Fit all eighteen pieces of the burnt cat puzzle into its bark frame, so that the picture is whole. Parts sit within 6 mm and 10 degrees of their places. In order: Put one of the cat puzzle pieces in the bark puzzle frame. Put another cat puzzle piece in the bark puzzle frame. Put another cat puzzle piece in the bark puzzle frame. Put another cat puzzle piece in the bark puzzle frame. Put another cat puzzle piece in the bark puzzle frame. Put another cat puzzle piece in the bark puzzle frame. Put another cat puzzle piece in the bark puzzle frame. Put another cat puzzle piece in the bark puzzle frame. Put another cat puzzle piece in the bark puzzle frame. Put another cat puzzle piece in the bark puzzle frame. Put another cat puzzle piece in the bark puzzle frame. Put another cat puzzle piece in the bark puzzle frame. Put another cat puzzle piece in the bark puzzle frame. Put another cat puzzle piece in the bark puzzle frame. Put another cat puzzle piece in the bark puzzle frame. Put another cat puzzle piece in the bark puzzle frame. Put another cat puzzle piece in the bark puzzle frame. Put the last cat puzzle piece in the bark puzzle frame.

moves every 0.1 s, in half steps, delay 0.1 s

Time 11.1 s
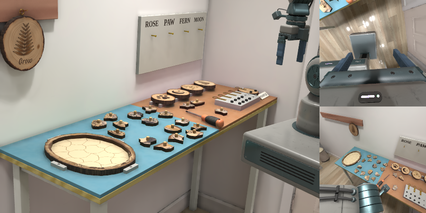C518 R622565611500600501578500563110e630463535

hold
B504500505
B514500519
B527501539
B539502557
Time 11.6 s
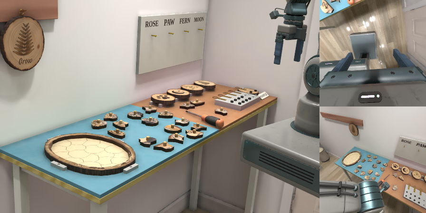C518 R618565613499600501576500565110e628463537

R496500501 B546503567
R497500500 B549503569
B546503565
B539502554
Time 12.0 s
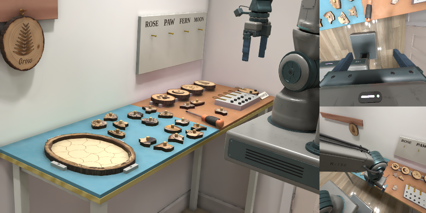C518 R589565622500600500563500578110e614463548

B527501538
B514501518
hold
R504498499
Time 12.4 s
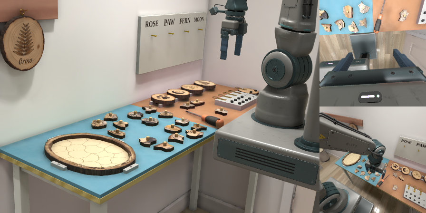C518 R572565624500600500555500584110e603463554

hold
hold
hold
hold
R489506499500496500460 B500500500
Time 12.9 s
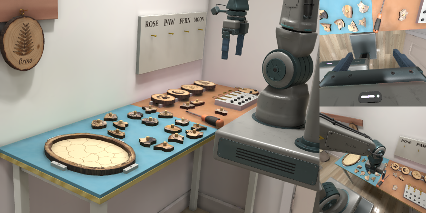C518 R574565624500600500555500583110e603463554

R473516498500492500460
R449530497500488500460
R429542497500488500460
R415550496500486500461
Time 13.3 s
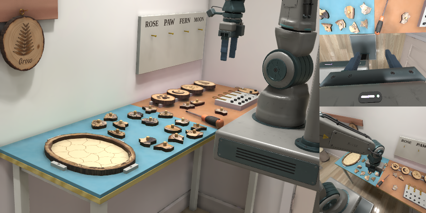C518 R569568624500600500551500586067e601463556

R407554495500486500500
R403556493500484500500
R401556494500484500500
R402556496498486501500
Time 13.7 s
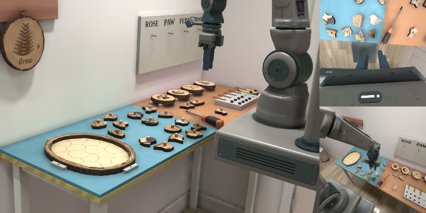C518 R550579623500600500542500591028e588465566

R402556496500486503500
R404558495501486502500
R403556493501486502500
R404556495500486500500
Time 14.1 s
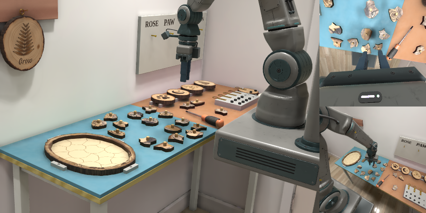C518 R530590622500600500533500594028e573471576

R402556496498486501500
R402558496500484500500
R404556495501484502500
R404556495501486502500
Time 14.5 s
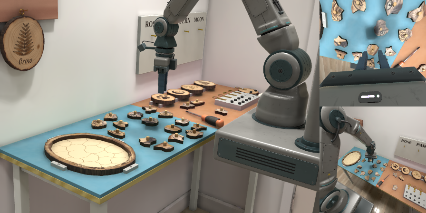C518 R510602621500600500523500597028e557480583

R404556495500486503500
R404562495498486501500
R408564496500486500500
R421566497500486500500
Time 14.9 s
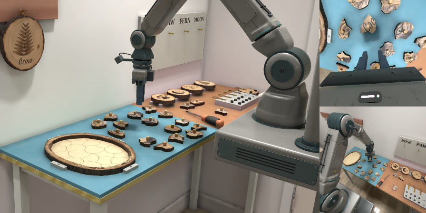C518 R491614620500600500513500599028e542493587

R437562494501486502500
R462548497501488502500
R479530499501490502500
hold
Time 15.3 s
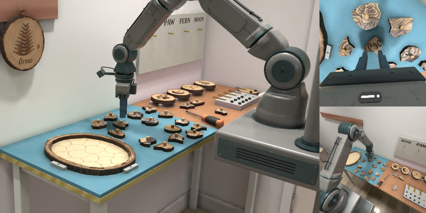C518 R477626619501600500503500600028e532506589

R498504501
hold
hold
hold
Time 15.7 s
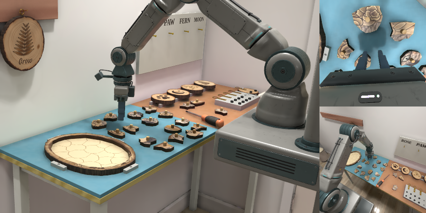C518 R476627620500600500501500600028e531507590

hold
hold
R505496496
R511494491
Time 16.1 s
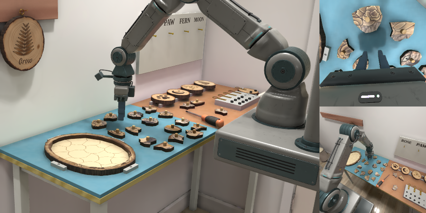C518 R476627620500600500501500600028e531507590

R524494479
R534496468
R540498461
R540500463
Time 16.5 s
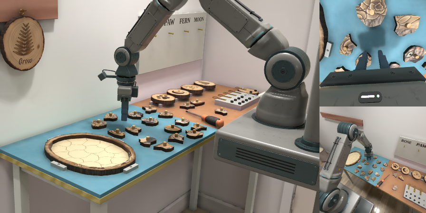C518 R481627616500600500501500600028e533503588

R532504472
R519506482
hold
R503502498
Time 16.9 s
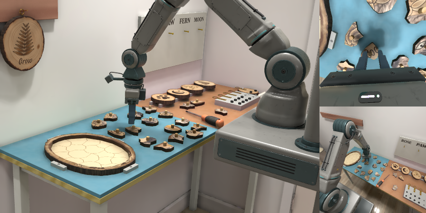C518 R487627610500600500501500600028e534499585

hold
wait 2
R503502498
R507506492
R510512490
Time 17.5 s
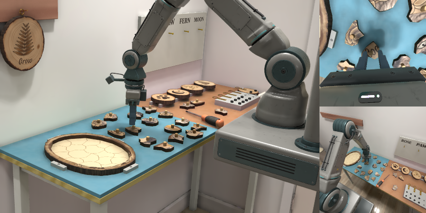C518 R488628609500600500501500600028e535499585

R508514491
R505518496
R502518499
R500516500
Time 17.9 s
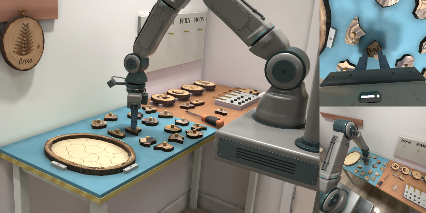C518 R489631608500600500501500600028e534500585

R500512500
hold
hold
hold
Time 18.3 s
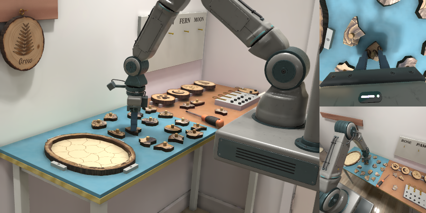C518 R489633608500600500501500600028e533502586

hold
R500500500500500500472
hold
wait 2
R500498500
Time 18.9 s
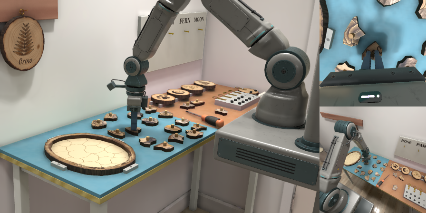C518 R489633608500600500501500600010e533502586

R500488500
R500472500
R501452502
R500442500500502500500
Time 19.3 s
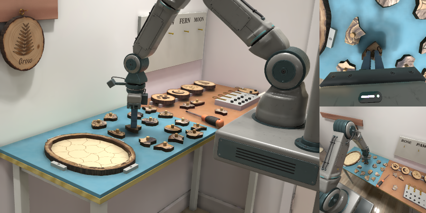C518 R489629608500600500501500600010e534500585

R493448495500510500500
R484462490499518498500
R467480478499528498500
R454492468500536500500
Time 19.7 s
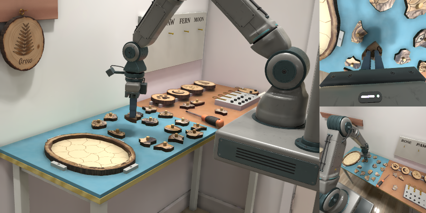C518 R487620607500600500510500600010e537495582

R440500456500540500500
R434500453500542500500
R430500451500542500500
R430502451501542502500
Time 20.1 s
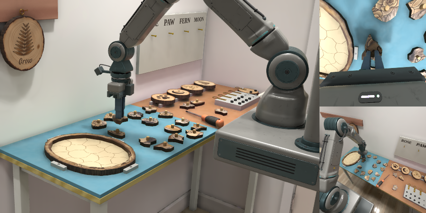C518 R475619598500600499537500593010e531498574

R430502451501540502500
R430500451500540500500
R432500452500542500500
R430500451500542500500
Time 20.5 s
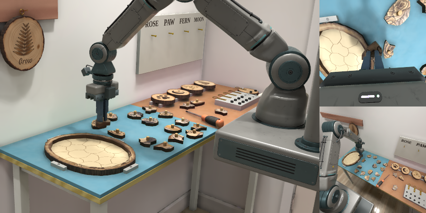C518 R460619588500600500562500579010e524504565

R432502449500542500500
R430502451500542500500
R432508452501542502500
R434516453501540502500
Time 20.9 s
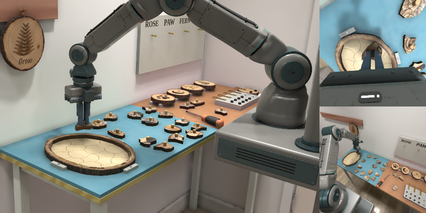C518 R446620578500600500582500557010e518513557

R444526458500540500500
R455532469500540500500
R471528482500534500500
R484520490500524503500
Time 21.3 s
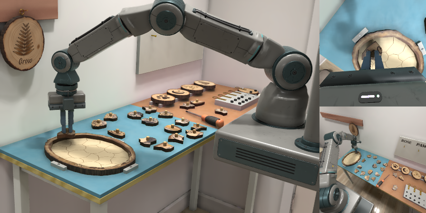C518 R435625570500600500595500532010e512526551

R495508497500512503500
hold
R501500502500502500500
R500500500
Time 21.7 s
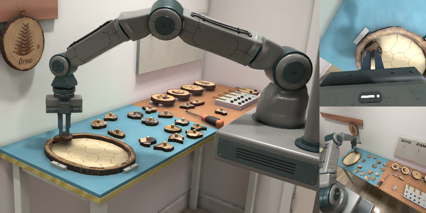C518 R434627569499600500597501524010e511529550

hold
hold
hold
R496502501
R494504502500498500500
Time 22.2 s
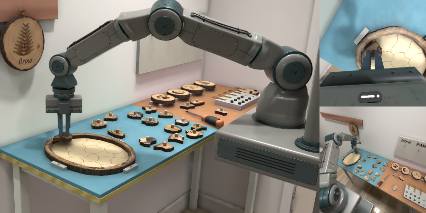C518 R434627569499600500597501524010e511529550

R497508502
R500508500
R502510499
R500510500
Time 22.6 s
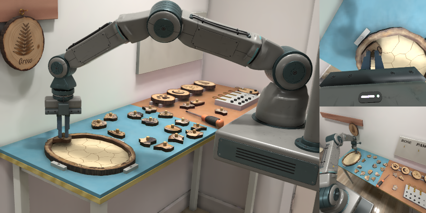C518 R433628569499600500597501525010e510531551

R498512501
R498510501
R498510501
R498506501
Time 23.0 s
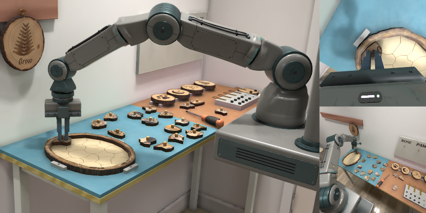C518 R433631570499600500597501525010e510532551

hold
hold
hold
R500502500500500500519
hold
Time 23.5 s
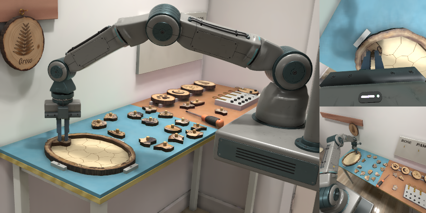C518 R433631570499600500597501525010e509533551

hold
hold
R500494500
R500484500
R507468502
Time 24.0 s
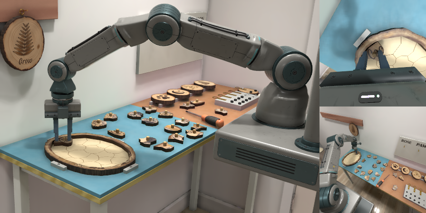C518 R433631570499600500597501525029e509533551

R519454505
R541454513
R567468523e531424494
R590484530
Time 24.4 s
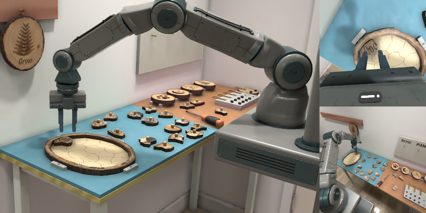C518 R438623571499600500597501525029e512524551

R604492535
R608496537
R612498539
R611500537500500497500
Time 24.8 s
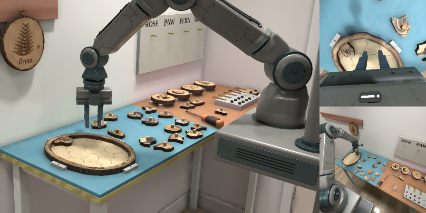C518 R459621578499600500597501524029e520508552

R611500537
R609500538
R608498537
R608498537
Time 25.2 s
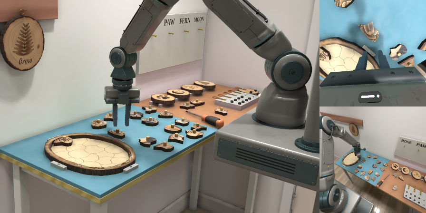C518 R481622586499600500597501524029e529497557

R610498536
R611498537
R609498538
R608500537
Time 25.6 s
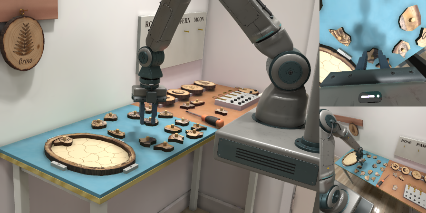C518 R504621593499600500597500524029e538489564

R608500537
R608500537
R609504538
R601514535500500500500
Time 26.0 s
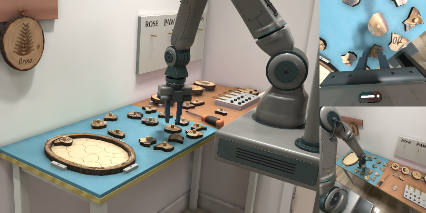C518 R525622600500600500597500524029e547483573

R589528529
R567538521
R544544514
R522540508
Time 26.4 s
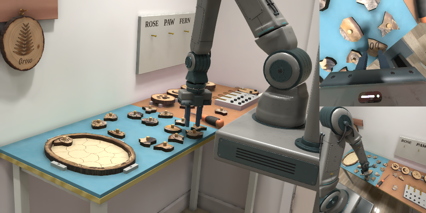C518 R542628606500600500597500524029e555483587

R508530504
R503518500
hold
hold
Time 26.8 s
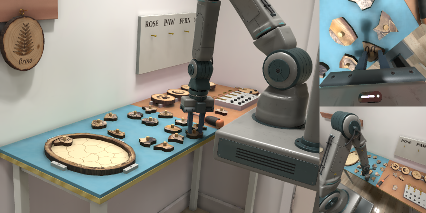C518 R544633606500600500597500524029e553488594

hold
R500500500500500500472
hold
hold
hold
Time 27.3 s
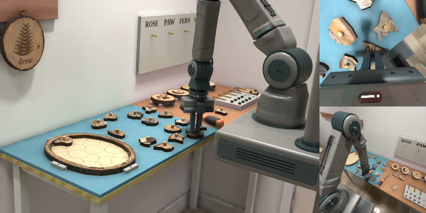C518 R544633606500600500597500524010e553488594

R500492500
R500480500
R497462500500498500500
R492444499
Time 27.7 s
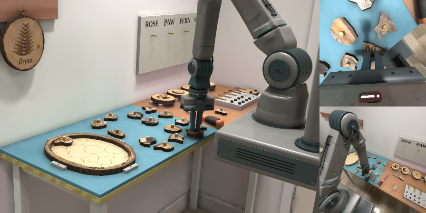C518 R544631606500600500597500525010e554487593

R475440494500494500500
R452452484500488500500
R425470476500484500500
R401486471500484500500
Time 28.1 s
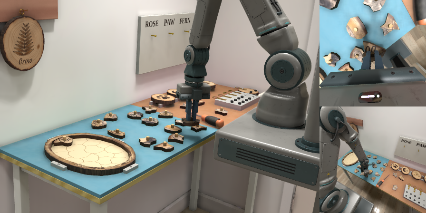C518 R537620604500600500595500530010e557480581

R389496466500484500500
R383502465500484500500
R383502462500484500500
R383502462500484500500
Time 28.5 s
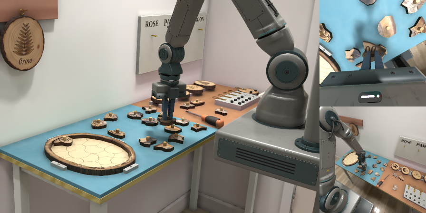C518 R515619598500600500591500541010e547482571

R385500464501484502500
R383502465500484503500
R385500464498484501500
R385502464500484500500
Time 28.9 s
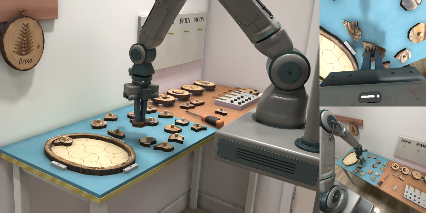C518 R491619590500600500586500551010e537489565

R385502464500482500500
R385502464498482501500
R386504465498484501500
R385512464501484502500
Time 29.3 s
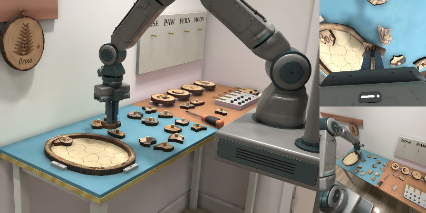C518 R468619583500600500579500561010e528499560

R394522466501484502500
R412532473500484503500
R441532483498486501500
R464524490498488501500
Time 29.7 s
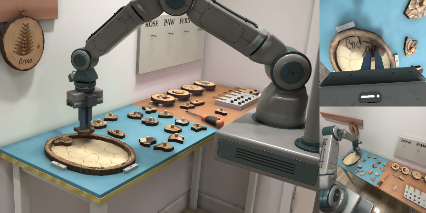C518 R448624577500600500572500569010e518513558

R483514495
R494506499501496502500
hold
hold
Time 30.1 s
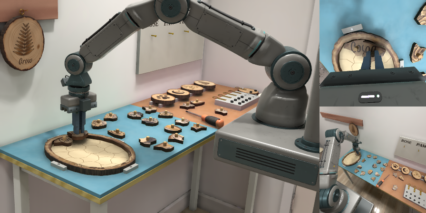C518 R445627576500600500569500573010e515519558

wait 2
R500500500
R499504498
R500508500
R500512500
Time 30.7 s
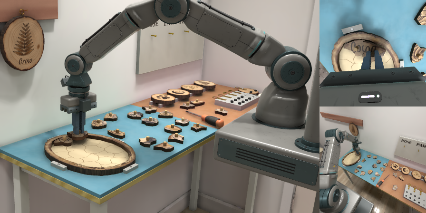C518 R445627576500600500569500573010e515519558

R498512501500498500500
R498514501
R498518501
R500502500
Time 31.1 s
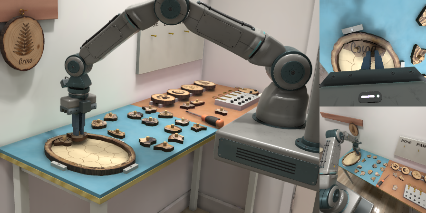C518 R444628576499600500568501573010e514520558

hold
R502500499
hold
hold
